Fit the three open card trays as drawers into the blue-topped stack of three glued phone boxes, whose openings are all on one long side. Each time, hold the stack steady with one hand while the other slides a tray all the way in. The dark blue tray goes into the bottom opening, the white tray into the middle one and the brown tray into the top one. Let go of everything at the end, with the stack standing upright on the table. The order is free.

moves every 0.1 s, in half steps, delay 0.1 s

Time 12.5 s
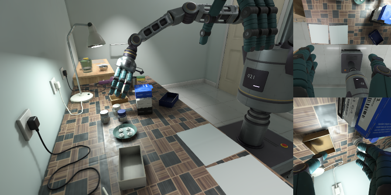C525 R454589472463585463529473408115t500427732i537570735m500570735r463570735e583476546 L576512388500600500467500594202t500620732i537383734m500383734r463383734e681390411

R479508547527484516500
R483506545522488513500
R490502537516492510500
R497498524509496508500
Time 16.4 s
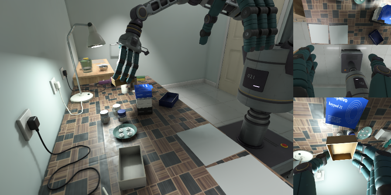C525 R470555445467588466542482411088t500441732i537556735m500557735r463554735e590448533 L576512388500600500467500594202t500620732i537383734m500383734r463383734e681390411

R574498417502480499500t500505499
R573512419501480502500
R574524424501478502500
R574534427501476502500
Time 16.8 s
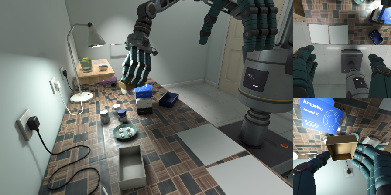C525 R485557428471589464555484418088t500441732i537556735m500557735r463554735e592444527 L576512388500600500467500594202t500620732i537383734m500383734r463383734e681390411

R572544431503476503500
R571552432501476504500
R569556436501474504500
R566560439501472504500
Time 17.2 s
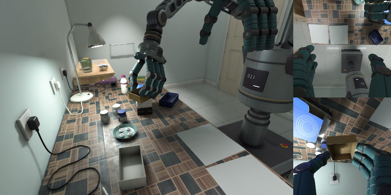C525 R499569413475589461569488429088t500441732i537556735m500557735r463554735e593447522 L576512388500600500467500594202t500620732i537383734m500383734r463383734e681390411

R563566441501472504500
R560570444500472506500
R556574445498470504500
R550576447495468504500t500504500m500496500
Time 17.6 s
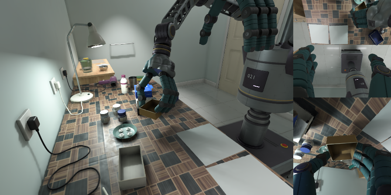C525 R512584400480588458583492445088t500441732i537556735m500557735r463554735e591456516 L576512388500600500467500594202t500620732i537383734m500383734r463383734e681390411

R538576452494468502500
R528572458493470501500
R515560474493482501500
R505546493
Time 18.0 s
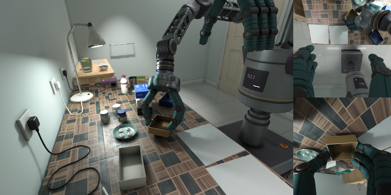C525 R518600391489587453592492463088t500441732i537556735m500558735r463554735e588475513 L576512388500600500467500594202t500620732i537383734m500383734r463383734e681390411

R501522502496500501500
R501506504498500501500
Rt500503499
Rm500496499
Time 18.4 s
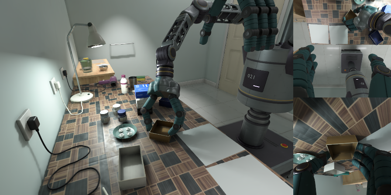C525 R518603390489587451593491463088t500441732i537556735m500558735r463554735e588477513 L576511388500600500467500594202t500620732i537383734m500383734r463383734e681390411

Rt500502500m500497500 Lt500497500i500503500m500503500r500503500
R501500507t500501500i500499500m500499500 Lt500491500i500509500m500509500r500509500
Rt500500501i500501500m500501500r500501500 Lt500488500i500512500m500512500r500512500
R501498504t500499500i500502500m500501500r500502500 Lt500494502i500502501m500502501r500502501
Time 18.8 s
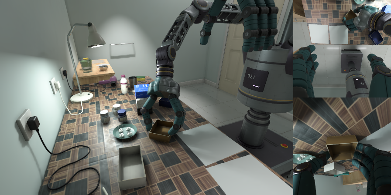C525 R518603390489587451593491463089t500441732i537557734m500558735r463554735e587477514 L576512388500600500467500594191t500611732i537392735m500392735r463392735e681390411

R500492503t500498500i500503500m500502500r500503500 L503496503500502500500t500502500i500500499m500500499r500500499
R500466503t500497500i500503500m500503500r500503500 L504500502500518503500t500500499i500502500m500502500r500502500
R500440503500504500500t500494500i500506500m500506500r500508500 L508502504500534503500i500504500m500504500r500504500
R498430504499522490500t500489500i500511500m500511500r500513500 L512504505498550504500t500496499i500503500m500503500r500503500
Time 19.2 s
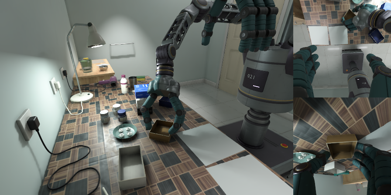C525 R518597390488586451592492462095t500438732i537560734m500561735r463557735e588472515 L577513388499600501479499598187t500610732i537394735m500394735r463394735e682390410

R495446507499540480500t500485500i500515500m500515500r500517500 L510506505500560506500t500495502i500503501m500503501r500503501
R492466506499552474500t500483500i500517500m500517500r500518500 L510508505500564506500t500485504i500508502m500508502r500508502
R489476509501556473500t500482499i500518500m500518499r500518500 L510510502500562506500t500500501i500500499m500500499r500500499
R492480512499558472500t500481499i500518500m500518499r500518500 L511510507500562506500t500494501i500503500m500503500r500503500
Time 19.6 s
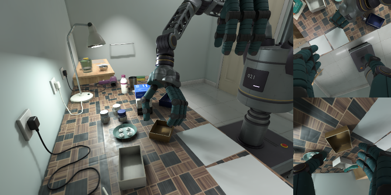C525 R516590392487588454571476434131t500420732i537579735m500580735r463578735e590464511 L578515388495600501525500597173t500601735i537400736m500400736r463400736e687389406

R490476516499558474500t500482500i500518500m500518500r500518500 L511510507500562506500t500506498i500496499m500496499r500496499
R491476521499558477500t500481500i500518500m500518500r500518500 L511510509500562506500
R491474523499558477500t500482500i500516500m500515500r500517500 L511512509500562506500
R489474527499558477500i500511500e509486482 L511514509497562505500
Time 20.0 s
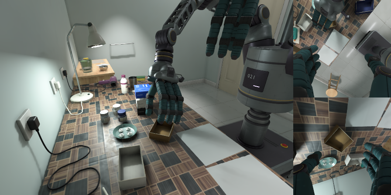C525 R514586395484590459531465412175t500399732i537601735m500602735r463601735e593457507 L580518390492600503566503575182t500606733i537396735m500396735r463396735e690389403

R487472532501556476500 L509516511497562505500t500501499
R489472536499556477500t500495500 L510518515497562505500
R487470540500558479500t500498500 L510520515496562508500
R489470543500560479500 L510520515496562508500
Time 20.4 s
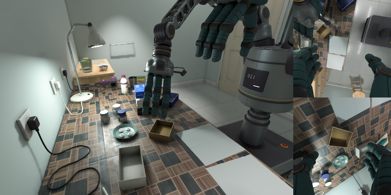C525 R511581403483592464484462409187t500390732i537607735m500606735r463607735e596451506 L582523392489599505593509536182t500607732i537396735m500396735r463396735e693390399

R488466544502560480500 L509522516495562510500
R483466551502558480500 L507524518494560508500
R484468555500558482500 L510526521494560508500
R482468560500560482500 L508524519494562508500
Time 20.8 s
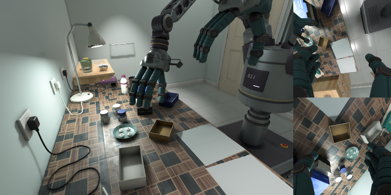C525 R508575413482594471441466426188t500390732i537607735m500606735r463607735e599444505 L583528395485599507598515491183t500607732i537396735m500396735r463396735e695391396

R486468561501560483500 L508526522494562508500
R484470561501560483500 L497532537494558508500
R485472563503560485500 L481542558492554509500
R484476561501560486500 L467550578488552510500e451526495
